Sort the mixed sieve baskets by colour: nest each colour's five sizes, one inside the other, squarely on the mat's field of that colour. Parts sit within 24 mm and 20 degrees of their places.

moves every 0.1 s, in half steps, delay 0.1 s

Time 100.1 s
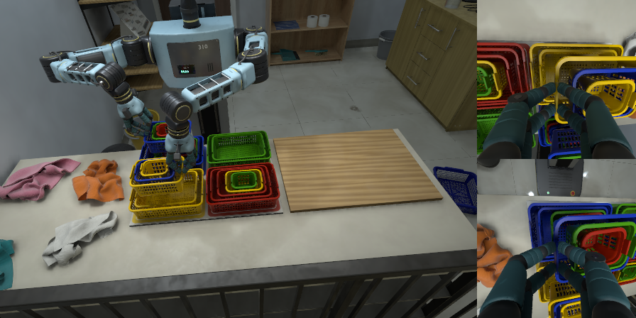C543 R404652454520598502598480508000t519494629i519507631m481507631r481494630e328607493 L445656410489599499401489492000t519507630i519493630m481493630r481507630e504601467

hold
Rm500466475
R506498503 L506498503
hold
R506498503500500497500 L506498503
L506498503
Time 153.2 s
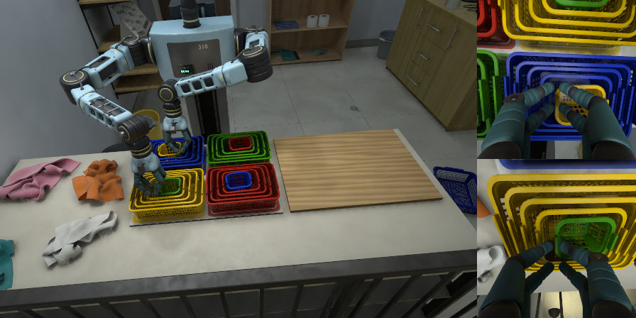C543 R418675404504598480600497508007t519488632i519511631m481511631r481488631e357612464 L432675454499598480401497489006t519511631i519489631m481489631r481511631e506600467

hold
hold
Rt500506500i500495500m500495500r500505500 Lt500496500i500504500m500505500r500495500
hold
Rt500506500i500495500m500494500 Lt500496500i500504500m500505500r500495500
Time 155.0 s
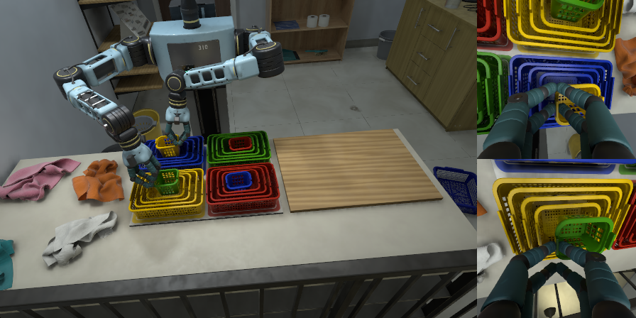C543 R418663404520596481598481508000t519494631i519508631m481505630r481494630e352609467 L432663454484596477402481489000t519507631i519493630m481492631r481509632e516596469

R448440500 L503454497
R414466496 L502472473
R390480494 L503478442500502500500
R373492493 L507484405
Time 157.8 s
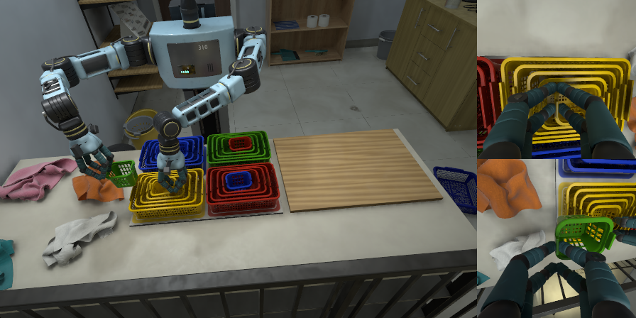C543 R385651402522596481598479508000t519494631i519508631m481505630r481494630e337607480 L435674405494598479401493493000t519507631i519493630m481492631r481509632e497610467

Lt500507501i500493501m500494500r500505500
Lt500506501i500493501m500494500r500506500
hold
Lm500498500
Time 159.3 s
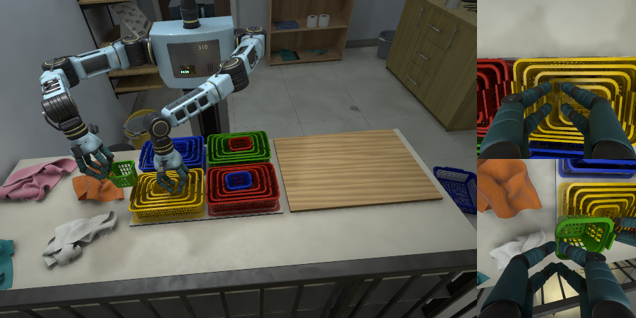C543 R385651402522596481598479508000t519494631i519508631m481505630r481494630e337607480 L437673405511597480401509493012t519514631i519486631m481485631r481515631e486609469

R508498503 L524456505498500513500t500499500i500501500m500501500r500499500
R528498504500500503500 L542458507500500514500t500496499i500506498m500506498r500494498
R554498507498500504500 L569470509500498511500t500497500i500503500m500503500r500497500
R585498508498500507500 L603486513500498508500t500496499i500507498m500506498r500493498
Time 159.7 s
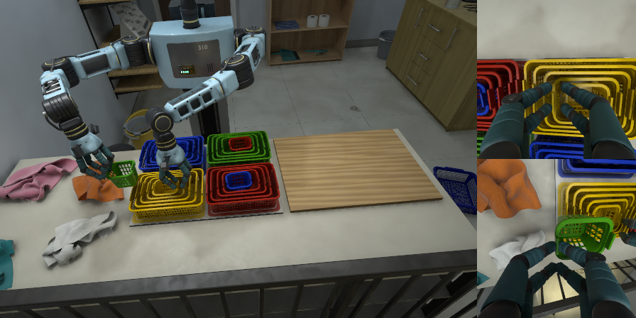C543 R386651402522596481598479508000t519494631i519508631m481505630r481494630e338607479 L441668405508597479400507493010t519513631i519487631m481487631r481513631e493606468

R610498509498500507500 L631494514501496507500t500501501i500499501m500498501r500501501
R624498510498498510500 L647498516501496507500t500501501i500499501m500499501r500501501
R627498513498498510500t500511495i500478488 L655498516501496507500r500502501e644484524
R610498512 L656498518501496507500
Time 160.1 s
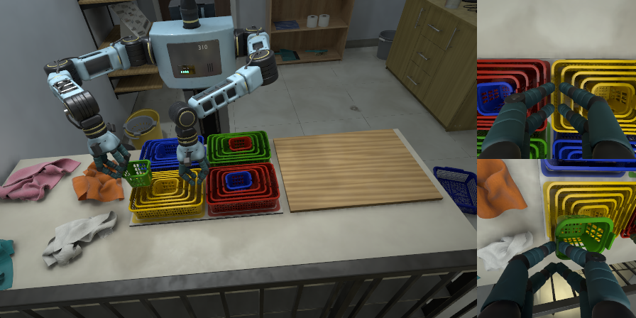C543 R400652402518597481598483508000t519494631i519508631m481505630r481494630e344606473 L458666407505598479400503492006t519512631i519490631m481489630r481511631e514603467

R586498510498500504500 L656498518501496507500
R554498507500500503500 L656500518t500500499
L652504516503498506500
R511498503 L630508516501498504500
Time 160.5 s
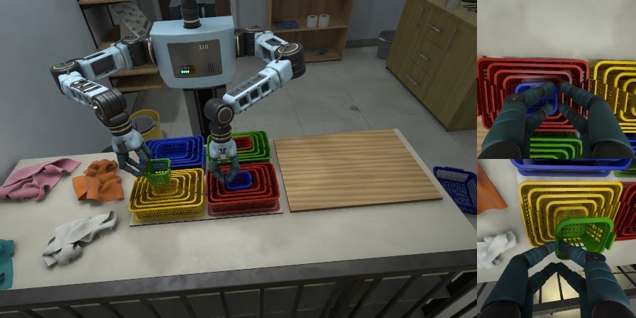C543 R414652404514597480599487508000t519493631i519508631m481505630r481494630e352605468 L482666409501598479401499490007t519512632i519489631m481488631r481511631e535601474

L601510512501498504500
L563506509
hold
hold
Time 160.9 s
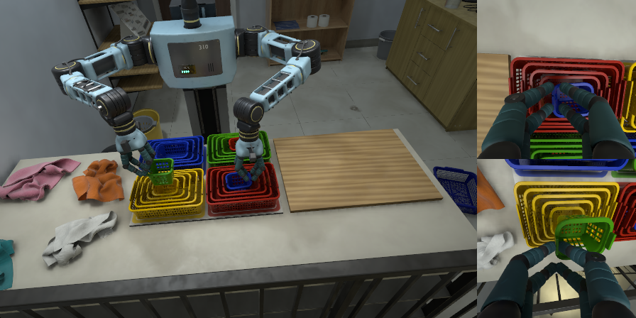C543 R416651404514597481599488508000t519493631i519508631m481505630r481494630e353605467 L499668411498598479401496489007t519512631i519489631m481488631r481511631e548603481

hold
hold
hold
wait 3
L499500501
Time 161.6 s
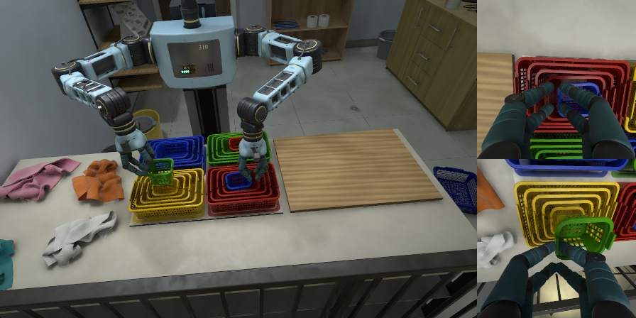C543 R416652404514597481599488508000t519493631i519508631m481505630r481494630e353605467 L501668411499598480401496489007t519512631i519489631m481488631r481511631e549603482

hold
hold
L499498501
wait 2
L494514505500496500500
L491528508500492500500
L493534510
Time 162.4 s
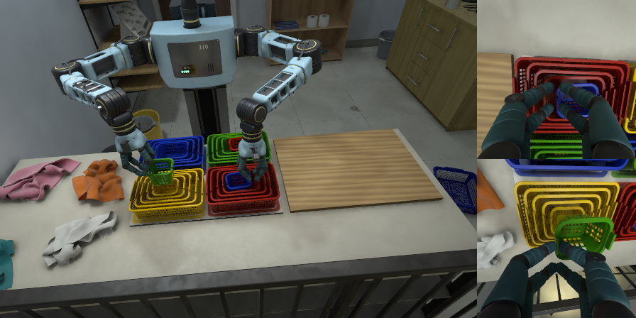C543 R416651404514597481599488508000t519493631i519508631m481505630r481494630e353605467 L500669411499598480401496488007t519512631i519489631m481488631r481511631e548603481

L496532507
L496526504
L494520503500498500500
L496514501
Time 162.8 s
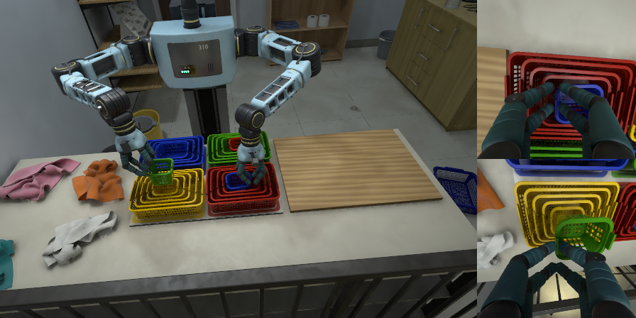C543 R416652404514597481599488508000t519493631i519508631m481505630r481494630e353605467 L499674411499598480401496485007t519512631i519489631m481488631r481511631e548605481

hold
L500502503
hold
Lt500496500i500506500m500505500r500495500
hold
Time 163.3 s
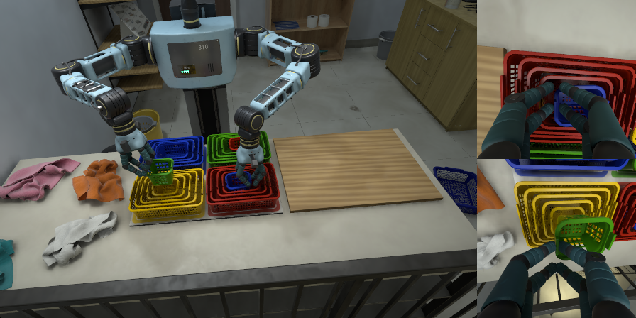C543 R416652404514597481599488508000t519493631i519508631m481505630r481494630e353605467 L499675411500598480401497485007t519512631i519489631m481488631r481511631e547605480

Lm500505500r500495500
Lt500496501i500504500m500501500r500499500
Lt500496500m500500499r500500499
L501492501500500506500t500499499i500504498m500505498r500495498
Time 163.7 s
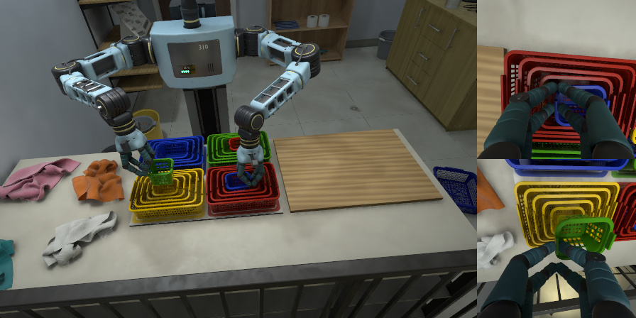C543 R416651404514597481599488508000t519493631i519508631m481505630r481494630e353605467 L499675411500598480401497485000t519508631i519494632m481491632r481509632e547605480

L501482501497500511500t500499498i500506497m500507497r500493497
L503470503497500517500
L504456504496500523500t500498499
L504440504496500523500
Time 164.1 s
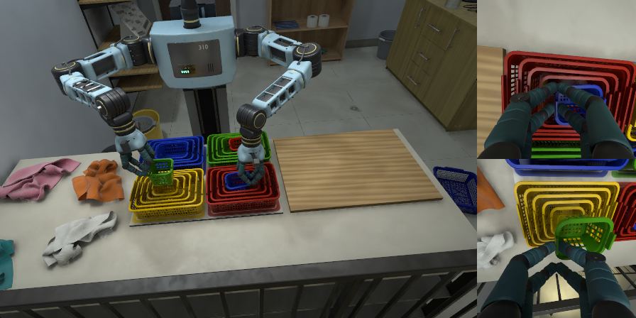C543 R416652404514597481599488508000t519493631i519508631m481505630r481494630e353605467 L499673411495598479402492485000t519508631i519495631m481491631r481508631e549605482

L503426503498500521500m500506498
L501410501498500516500
L497402503e504468507
L477418516498502504500e497464503
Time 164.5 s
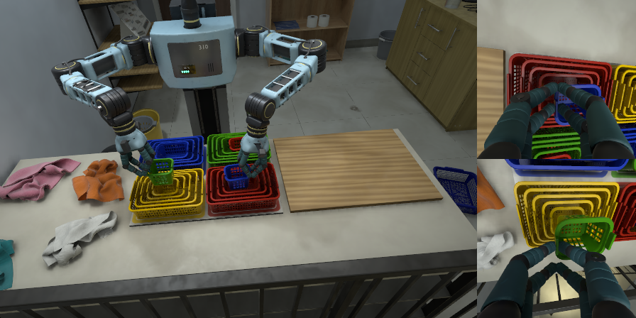C543 R416651404514597481599488508000t519493631i519508631m481505630r481494630e353605467 L499663412485596478403481485000t519508631i519495631m481492631r481508631e553604485

L452442531
L421468550500504500500
L400484563
L386492571500504500500
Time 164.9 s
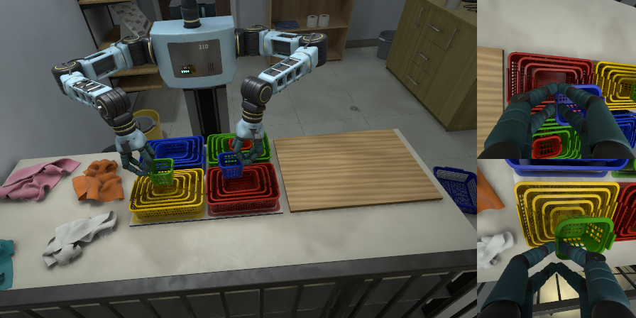C543 R416652404514597481599488508000t519493631i519508631m481505630r481494630e353605467 L494652415483596477403479486000t519508631i519495631m481492631r481508631e553599486

Ri500477487 L379496575
L377498577501504501500
L377498577501504501500
L377498577501504501500
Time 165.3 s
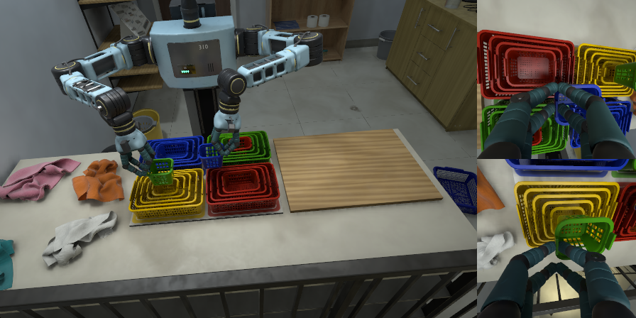C543 R416651404514597481599488508000t519493631i519508631m481505630r481494630e353605467 L476652425483596477403480487000t519508631i519495631m481492631r481508631e548596482

L377498577500504500500e429478462
L379498578500504500500
L379500578501504501500
L379502578501504501500
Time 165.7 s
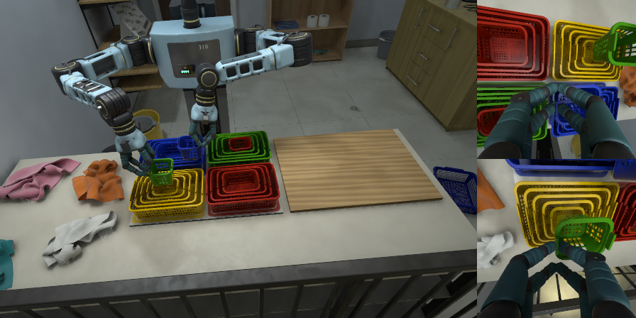C543 R416652404514597481599488508000t519493631i519508631m481505630r481494630e353605467 L454651438483596478403480489000t519508631i519495631m481492631r481508631e534593475

L382504575501504501500
L399508565
L422508551
L452506534500502503500
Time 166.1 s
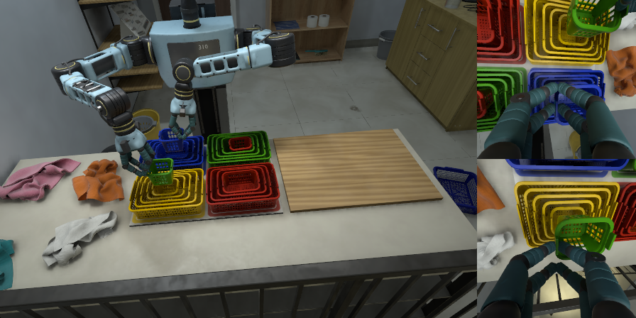C543 R416652404514597481599488508000t519493631i519508631m481505630r481494630e353605467 L438652448482596479402480491000t519508631i519495631m481492631r481508631e523591471

hold
Lt500498499i500504498
hold
hold
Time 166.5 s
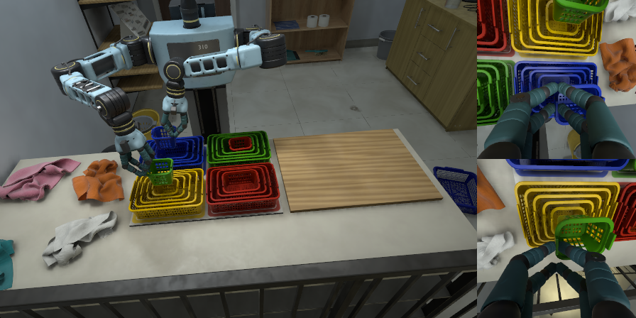C543 R416652404514597481599488508000t519493631i519508631m481505630r481494630e353605467 L432653452482596479403479492000t519508631i519495631m481492631r481508631e518591470

hold
hold
hold
hold
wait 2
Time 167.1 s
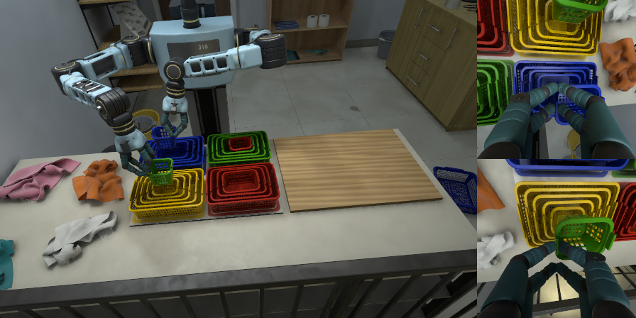C543 R416652404514597481599488508000t519493631i519508631m481505630r481494630e353605467 L432653452481596479403479492000t519508631i519495631m481492631r481508631e518591470

L504524502499500496500
L506548503497502491500
L506574503497502491500
L503588503499500490500
L500584503500500489500t500499499
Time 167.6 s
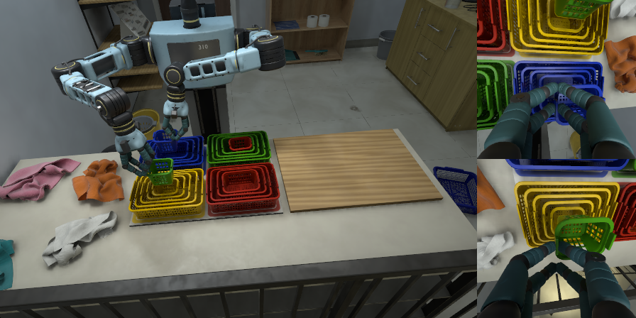C543 R416652404514597481599488508000t519493631i519508631m481505630r481494630e353605467 L432659452484596478402482492000t519508631i519495631m481492631r481508631e516593469

L500574503500500486500
L499558501501500480500
L500544503499500479500
L498526504501500483500t500501500i500500499m500503498r500497498
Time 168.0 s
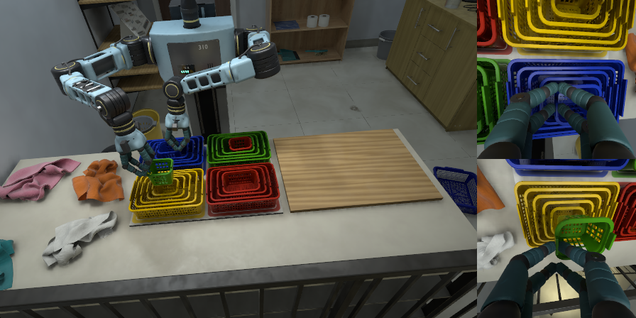C543 R416652404514597481599488508000t519493631i519508631m481505630r481494630e353605467 L432671452491597479401489492000t519509630i519496631m481492631r481508631e511598468

Lt500504500i500494500m500498499r500502499
Lt500506501i500490501m500494500r500506500
L501500501i500490501m500494500r500506500
hold
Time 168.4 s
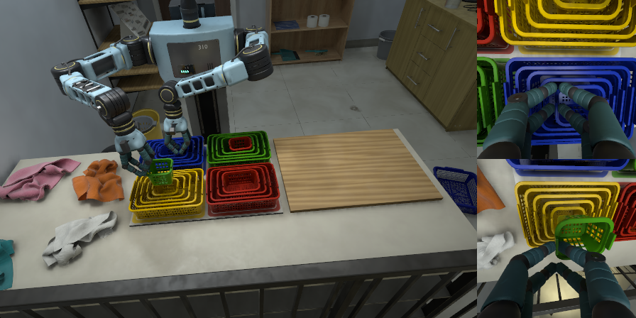C543 R416652404514597481599488508000t519493631i519508631m481505630r481494630e353605467 L432674452499598479400497492004t519512630i519491631m481490631r481510631e506599467

Lt500501500i500497500m500498500
hold
L503498503
L504494502500500494500
L507488502500500489500
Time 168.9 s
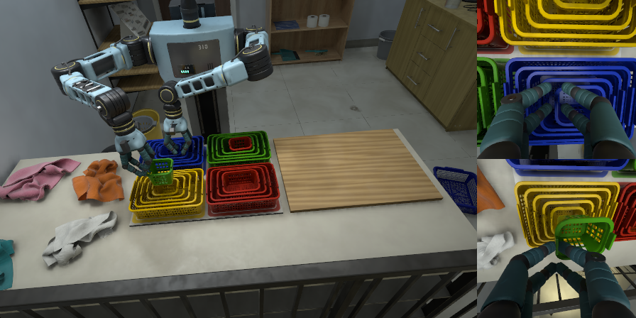C543 R416652404514597481599487508000t519493631i519508631m481505630r481494630e353605467 L432675452499598479400497492014t519515631i519485631m481486631r481515631e506599467

L511486503501500477500
L514486503501500472500
L518490505502500476500
L520490503500500486500
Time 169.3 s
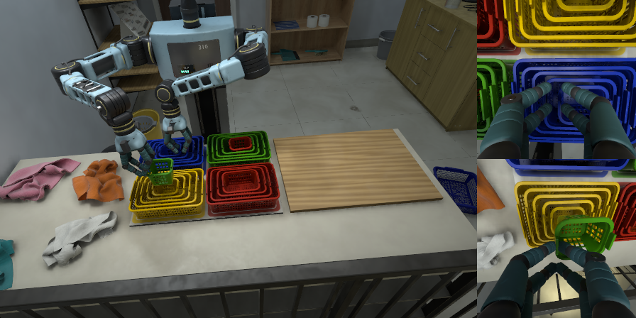C543 R416652404514597481599488508000t519493631i519508631m481505630r481494630e353605467 L434673452507598480400506492014t519515631i519485631m481486631r481515631e503597468

L520474503500500500500
R503498506 L520456503498500513500t500497500i500503500m500503500r500497500
R499498531 L535458505498500518500t500497499i500506498m500505498r500495498e568474505
R498496562 L559472508498500518500t500497500i500503500m500503500r500497500
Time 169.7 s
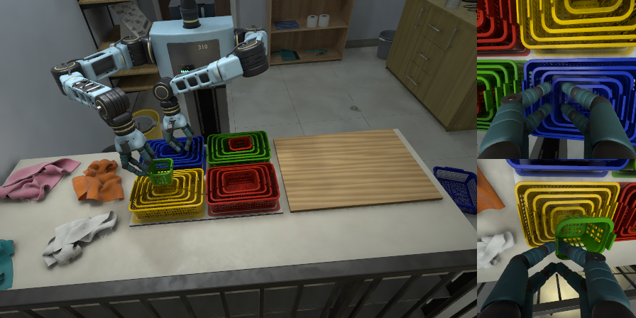C543 R416652404514597481599487508000t519493631i519508631m481505630r481494630e353605467 L436670452511597480401510492013t519515631i519485631m481486631r481514631e504595468

R494496599t500510496i500477486e448494538 L590486511498498518500t500496499i500507498m500506498r500494498
R492498626e440494548 L614494514499498520500t500501501i500499501m500498501r500502501
R490498641500498500500 L630498516499496520500t500497499i500506498m500505498r500495498
R489500650 L635498516501498521500t500501501i500498501m500498501r500502501
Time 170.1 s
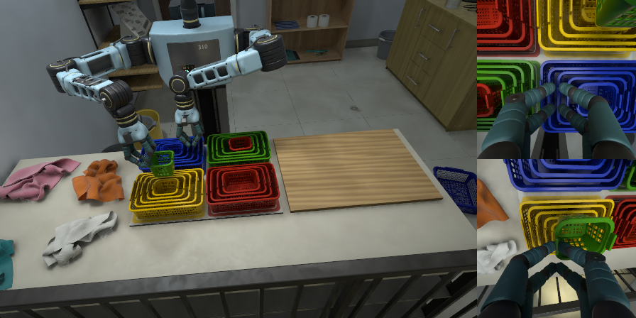C543 R415651415514597480599488508000t519493631i519507631m481505630r481494630e346605472 L447666453501598479400499492003t519511630i519491630m481491630r481510630e521593470

R489500652 L637500517501498521500i500498501e664514582
R488500648 L637500517499498523500
R492500628 L637500517498496521500
R492500600 L637500517498496521500
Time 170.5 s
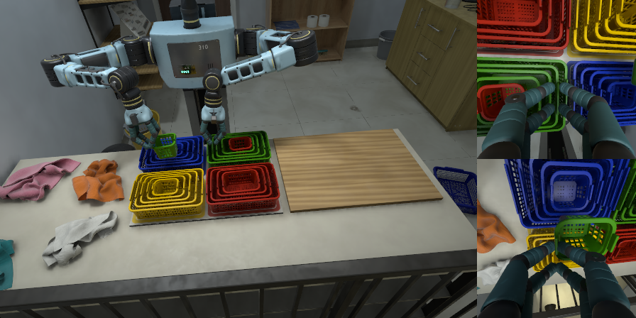C543 R413651438514597479599487509000t519493632i519507630m481505630r481494630e336605481 L468666455489597478401487491006t519512631i519490631m481489631r481511631e546594481

R497500564 L637502517499498520500
R497500535 L634504514499498520500
L614504514499498517500
L590504511500498514500
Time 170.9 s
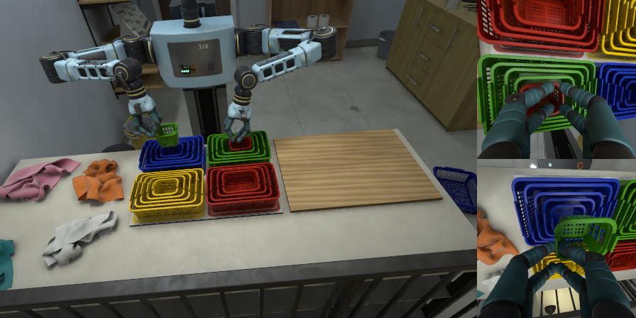C543 R412651450514597480599487509000t519493632i519507630m481505630r481494630e332605486 L488666457478595477404475490006t519512631i519489631m481489631r481511631e567601504

L555504509
R499500501 L530502505
hold
hold
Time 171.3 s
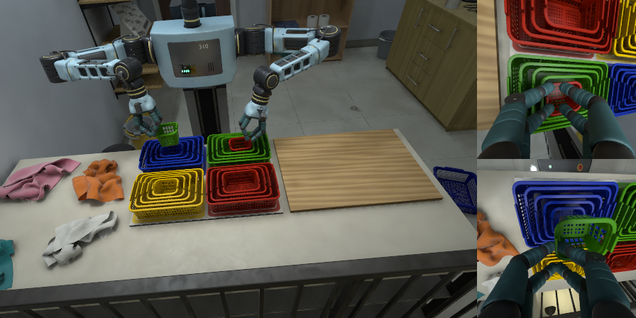C543 R412651451514597480599488509000t519493632i519507630m481505630r481494630e332605486 L499667459472593476406469489006t519512631i519489631m481489631r481511631e573606520

hold
Rt500512495i500478488
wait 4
L496500501
hold
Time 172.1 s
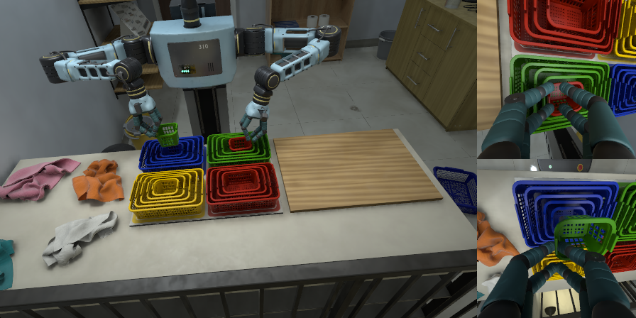C543 R412652450514597480599488509000t519493632i519507631m481505630r481494630e332605486 L500667458472593477405469489006t519512631i519489631m481489631r481511631e573606520

hold
hold
hold
R499498501 L503512506500496500500
